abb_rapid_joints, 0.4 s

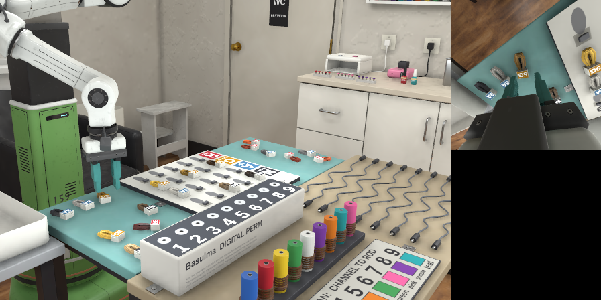R joints 93 85 -135 127 56 -59 -112, 597 -240 46, 1 1 -100, 38 93 1, 36. Torso joints 532. Base. Camera 1502 -888 494, -60 73 -31, 77 64 2
MoveAbsJ [93.2,85.3,-134.6,127.0,55.5,-58.9,-112.2], vmax, fine, tool0;
g_MoveTo 36.2;
Set_torso [531.5];
Set_base [0.0,0.0,0.0];

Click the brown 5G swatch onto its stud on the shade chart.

MoveAbsJ [95.4,82.2,-134.1,125.6,54.3,-60.8,-114.6], vmax, fine, tool0;
Set_torso [532.4];
Set_base [-0.1,0.0,0.0];
